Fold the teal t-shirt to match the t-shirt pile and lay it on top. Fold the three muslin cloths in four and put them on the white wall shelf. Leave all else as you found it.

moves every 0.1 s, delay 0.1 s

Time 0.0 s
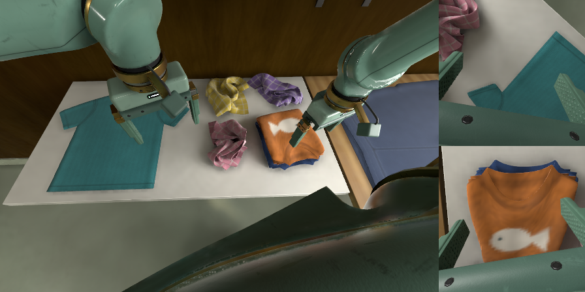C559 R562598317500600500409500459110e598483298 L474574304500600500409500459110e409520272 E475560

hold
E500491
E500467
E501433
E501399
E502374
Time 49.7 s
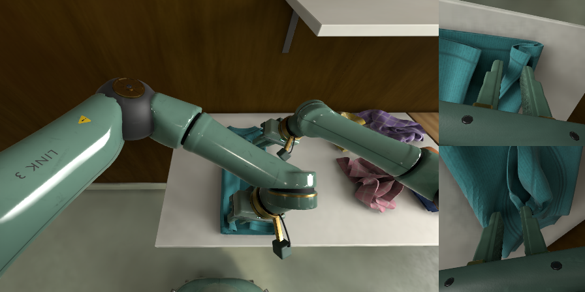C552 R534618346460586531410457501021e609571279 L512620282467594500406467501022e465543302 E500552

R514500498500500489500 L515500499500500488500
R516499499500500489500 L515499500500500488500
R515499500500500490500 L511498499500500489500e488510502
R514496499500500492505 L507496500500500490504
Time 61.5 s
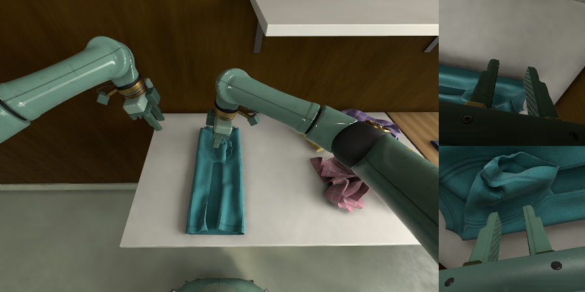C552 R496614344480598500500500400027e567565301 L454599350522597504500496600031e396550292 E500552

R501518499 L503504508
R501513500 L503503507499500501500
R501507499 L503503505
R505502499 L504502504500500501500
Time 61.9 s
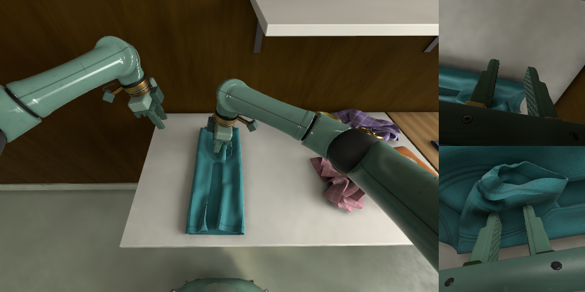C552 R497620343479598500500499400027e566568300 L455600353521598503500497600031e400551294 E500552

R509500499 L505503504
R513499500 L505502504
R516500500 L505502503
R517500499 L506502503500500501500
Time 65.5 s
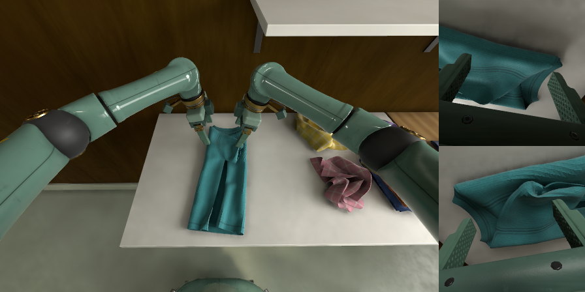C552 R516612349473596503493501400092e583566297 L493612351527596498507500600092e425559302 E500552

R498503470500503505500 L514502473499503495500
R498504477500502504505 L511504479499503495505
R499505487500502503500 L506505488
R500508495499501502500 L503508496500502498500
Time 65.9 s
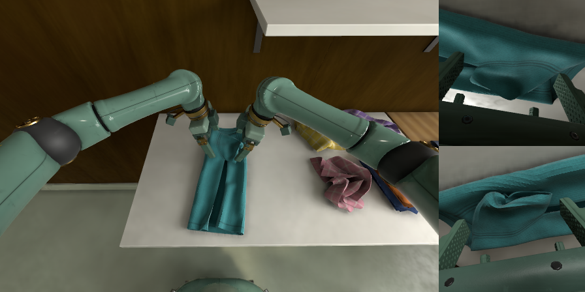C552 R516614340467594504489501401108e590570293 L498614342533594497511500599108e422562300 E500552

R500511498 L501511499
R500512499 L500512499
R499510500 L499510499
R500506500 L500507499
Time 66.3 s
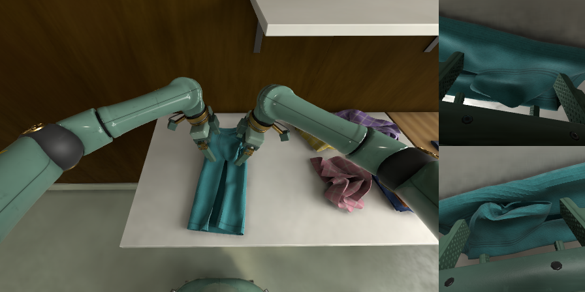C552 R515619340466594504489500401108e590572291 L498618342533594496512500599108e422565299 E500552

R500503499
hold
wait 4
R501499500
hold
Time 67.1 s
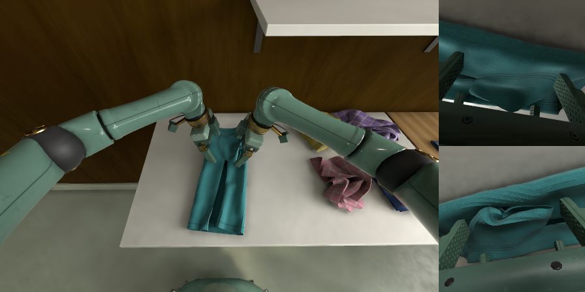C552 R516619340466594504489500401108e590573291 L498619342534594496512500599108e423565299 E500552

hold
hold
R500500499 L500500500
R500502499 L500502500
R500503499 L500503499
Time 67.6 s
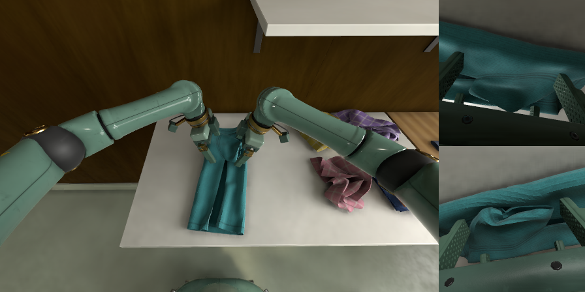C552 R516620340466594504489500401108e590573291 L498620342534594496512500599108e423565299 E500552

R499503500 L500504499
R499502500 L500503499
hold
L501501500
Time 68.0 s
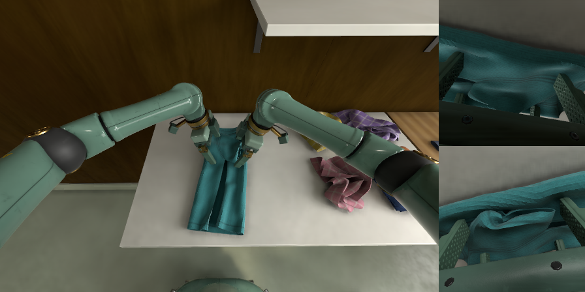C552 R516621340466594504489500401108e590573291 L498621342534594496511500599108e423566299 E500552

hold
hold
L500500499
R500500499
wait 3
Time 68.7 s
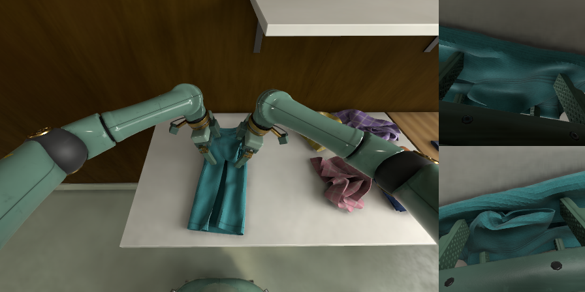C552 R516621340466594504489500401108e590573291 L498621342534594496512500599108e423566299 E500552

R500500500 L500500499
R500501500 L500501499
R500501499501500501500 L500502500
R501501499 L499501500
R502500499 L498500500
R503500499 L496500500
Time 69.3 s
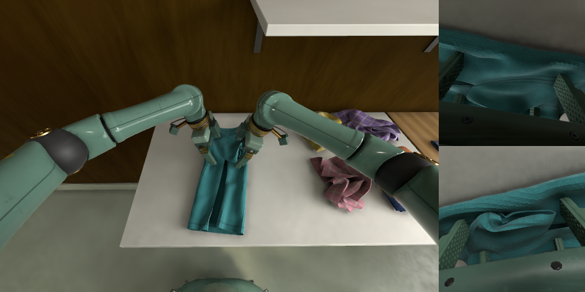C552 R516622340465594504489501401108e590574290 L498622342534594496512500599108e423566299 E500552

R505500499 L494500500
R506500499 L493499500
R506499499 L493499500
R506499499 L493500500499500500500
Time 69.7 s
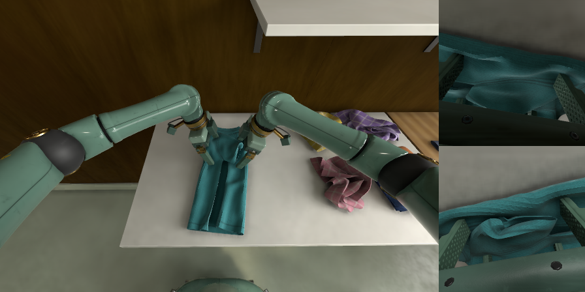C552 R518622340465594504489500401108e592574289 L495622342534594496512500599108e421566298 E500552

R506500499 L494500500
R505499499 L495499500
R503497499 L497497500
R501494499 L498494500
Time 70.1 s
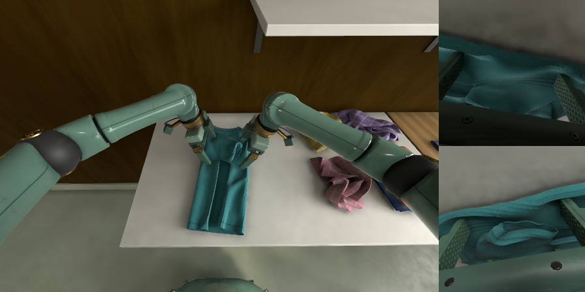C552 R520622339465594504489500401108e594574289 L493622342534594496511501599108e420566298 E500552

R501489499 L499488500
R501484500 L500484500
R500484500 L500485500
R500488500 L500488499
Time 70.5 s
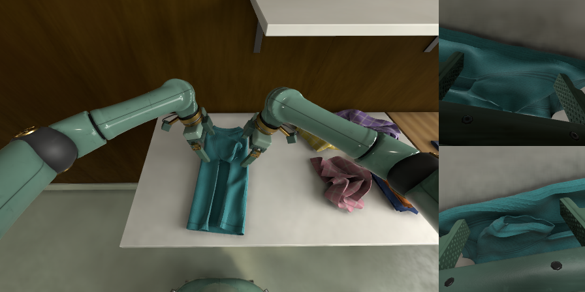C552 R520617339465594505489501401108e595571290 L493617343534594496512500599108e419564299 E500552

R500494499
L500497500
hold
hold
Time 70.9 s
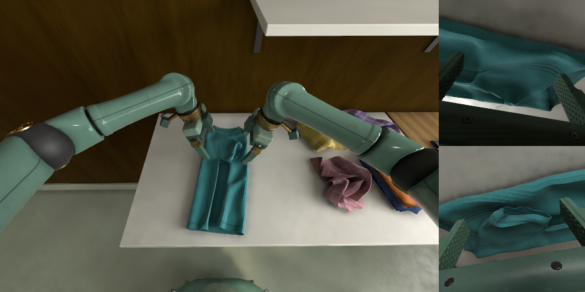C552 R520615339466594504489500401108e595570290 L493615343534594495512501599108e419563299 E500552

R500498506500501499491 L500499505501500501490
R500498513500500497472 L500498512501500502472
R501498520499500496500 L501498520501500503500
R501499524499500495481 L501498524501500504482
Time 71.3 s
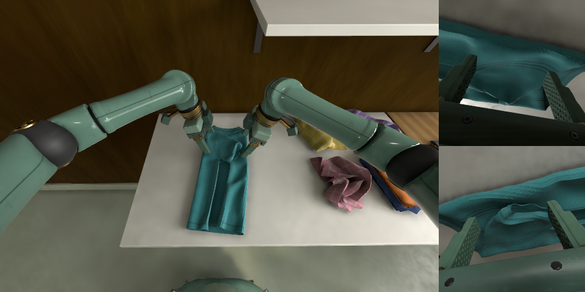C552 R521614344469595504488500401080e591568293 L493615347531595496512500599080e423561300 E500552

R501498526500500495500 L501498525501499505500
R501499525500500494485 L501498525501499506484
R501500523500500494500 L501499523501500506500
R501501521500500494490 L501500521501500505490
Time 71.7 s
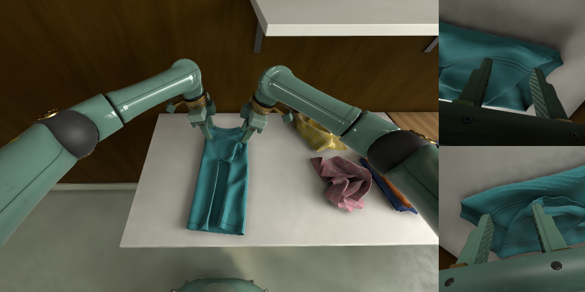C552 R521614355476597502489500401046e582565298 L493614358524597497511500599046e434558303 E500552

R500503519500500494500 L500503519502500505500
R500505518500500495494 L500506517502500505495
R499507514500500496500 L500507513501500505500
R500506509500500497500 L500506508501500504500
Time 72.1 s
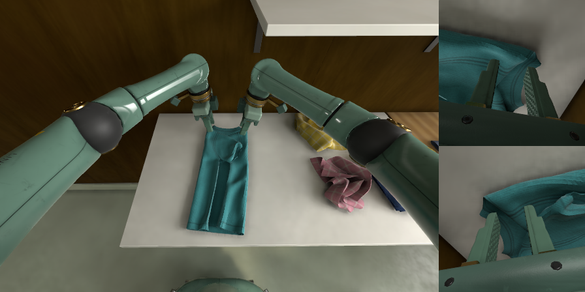C552 R521616362483598501489499401030e572562301 L494617365518598498511500599031e447555304 E500552

R500503504 L500503504
R500500501501501499500
hold
hold
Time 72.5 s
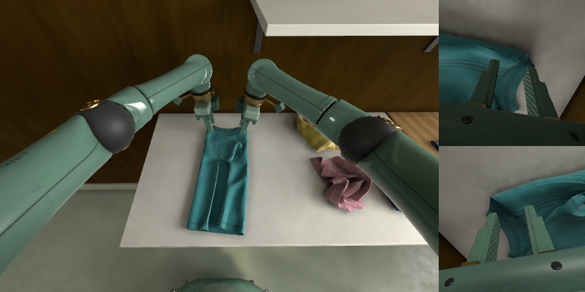C552 R521617363484599502488500401030e570562302 L494617366516599498511500599031e450555304 E500552

hold
R500503500 L501502499
R500506500499500500500 L501505499499500500500
R500508500498499500500 L501508499498500500500
R500509501498499500500 L502509500498500501500
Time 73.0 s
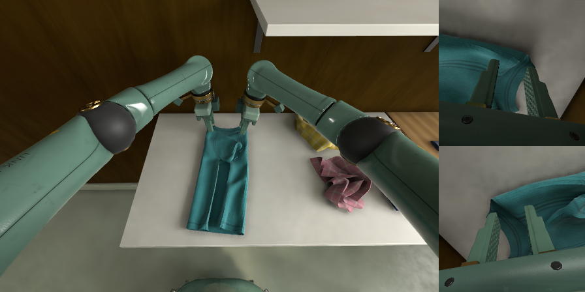C552 R521619363485599501488499401030e568562302 L494619366516599498511501599031e454555303 E500552

R500510501498500500500 L502508499498500501500
R500509501498500500500 L501504498
R499505500
hold
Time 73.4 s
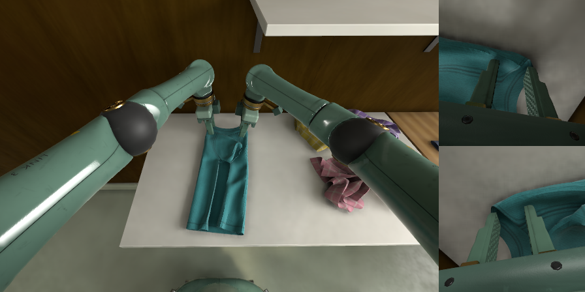C552 R521623364484599497489496401031e564563302 L494622366515599495511503599031e462553302 E500552

hold
hold
hold
hold
L501499500
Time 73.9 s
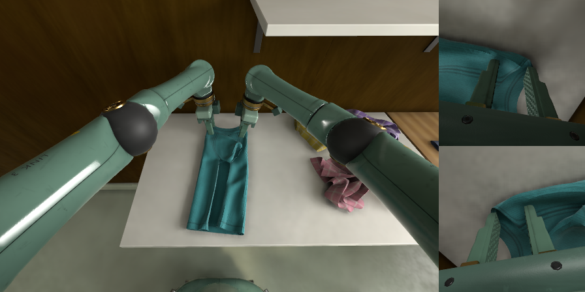C552 R521623364485599497489496401030e564563302 L494622366515599495511503599031e462553302 E500552

Re504504501 Le492505503
Le483510507
R500500500 L499500501e482511506
Re506505503 Le486509505
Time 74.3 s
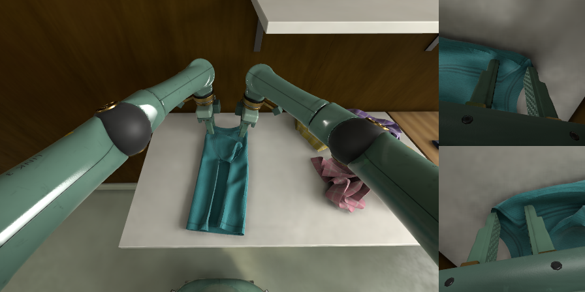C552 R521621363485599497489496401031e566562302 L494620365515599495511503599031e457554302 E500552

Re506506503 Le487509505
Re506506503 Le488508505
Re506506503 L500500500e489507505
Le491507504
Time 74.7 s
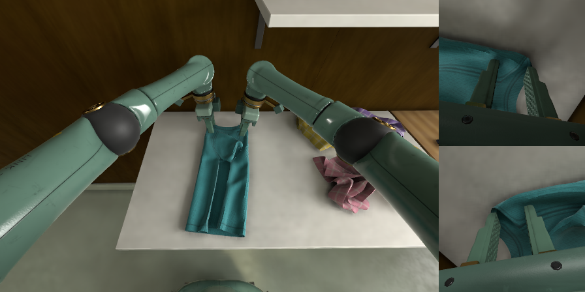C552 R521618362484599498489496401030e568562301 L494617364515599496511503599031e452555303 E500552

Re505506503 Le492507504
Le493506504
hold
Re504505502 Le495505503
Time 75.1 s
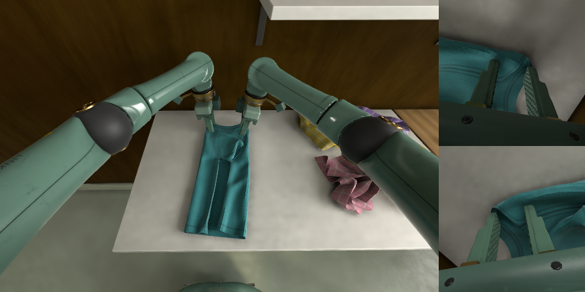C552 R521616360485599498489496401031e570561301 L494615363515599495511503599031e449555303 E500552

hold
R500501500
Re502502501 L500499500e498502501
L500500499
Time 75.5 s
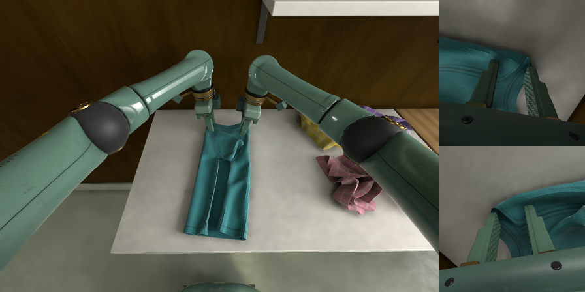C552 R521614360484599498489496401030e570561301 L494613362515599496511503599031e448555303 E500552

hold
hold
hold
hold
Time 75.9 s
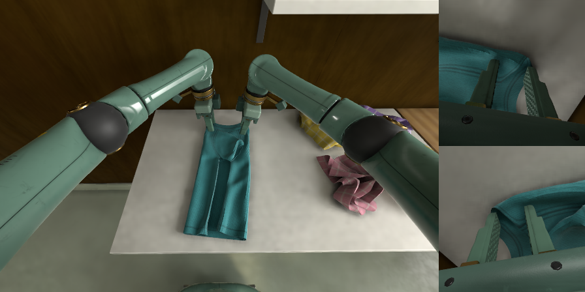C552 R521614359485599497489496401031e571561301 L494613362515599495511503599031e447555303 E500552

hold
R500501499 L500501500
R500502499 L500503500
L501505500
R500503500 L501505500
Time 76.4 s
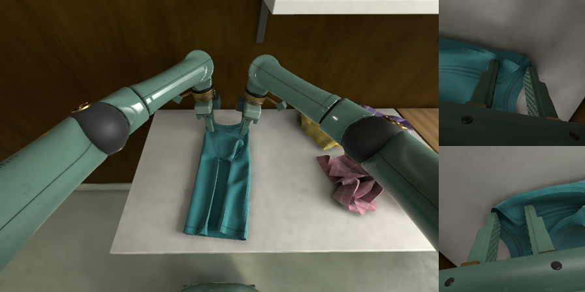C552 R521614359485599498489496401030e571561301 L495614362515599495511503599031e448555303 E500552

L500504500
R500502499 L500504499
hold
hold
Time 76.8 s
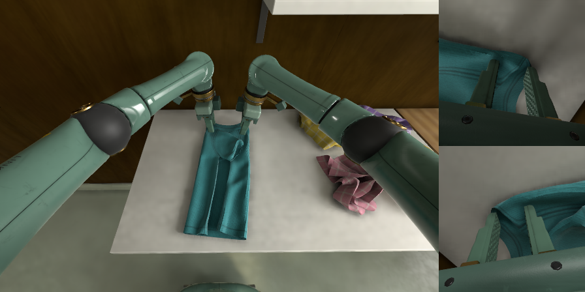C552 R521614360485599498489496401030e571561301 L494614362515599495511503599031e449555303 E500552

L500503500
R500503500
hold
hold
R500502499500500500495 L501503499500500500494
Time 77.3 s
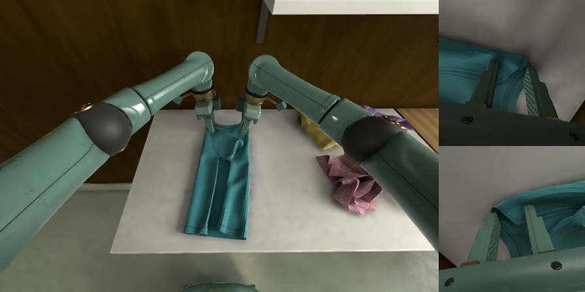C552 R521614360484599498489496401030e570561301 L494614362515599495511503599031e449555303 E500552

L500503498
R500503498500500500495 L500503497500500500493
R500502498
R500502497500500500496 L500503498500500500496
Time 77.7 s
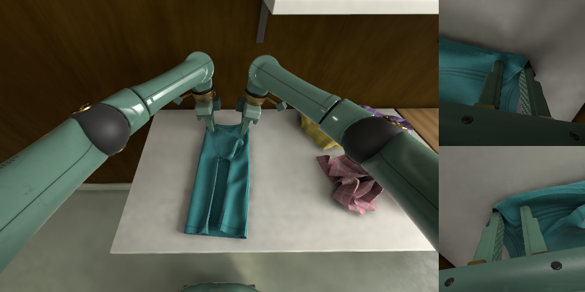C552 R521614359484599497489496401021e571561301 L495614361515599495511503599020e448555303 E500552

R500503497 L500503497
R500503497500500500495 L499503497500500500496
R500503497 L500503496
R500503497500500500497 L500503497500500500496
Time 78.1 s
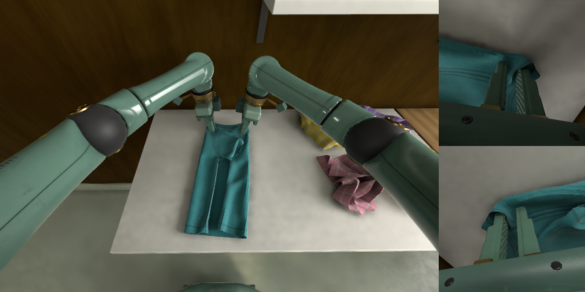C552 R520614358484599498489496401012e572561301 L494614360515599495511503599013e446556303 E500552

R500502497 L500503497
R500503497500500500497 L499503497500500499497
R500503497 L499503496
R500503497
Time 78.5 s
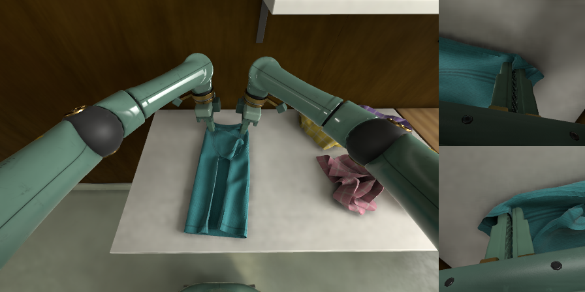C552 R520614357484599498489496401004e573562300 L494614359516599496511503599003e444557303 E500552

L500503498
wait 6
R500502499
hold
R500503499
hold
hold
L499502499
hold
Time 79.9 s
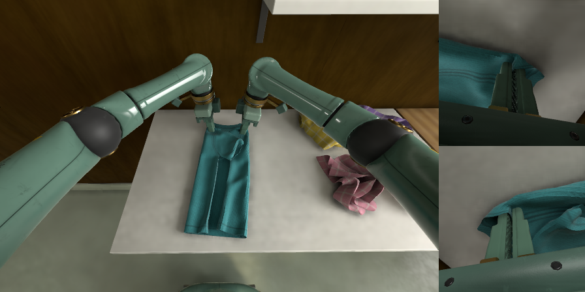C552 R520614357484599498489496401004e573562300 L494614359516599496511503599003e443557303 E500552

L500503499
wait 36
R500504499
R500503499
hold
hold
R500500498502500500500 L500500499501499500500
R500496497504500501500 L500496498503499499500
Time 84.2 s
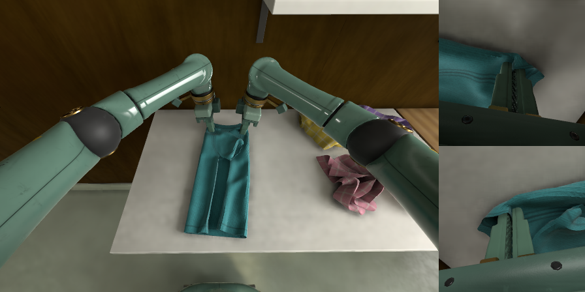C552 R520614356484599499489497401004e574562300 L494614359515599496511502599003e443557303 E500552

R500490496506500501500 L499490497505500498500
R499485494508500501500 L499485495506500497500
R499484492508500501500 L499484493507500497500
R499485491508500502495 L500485491507500497500
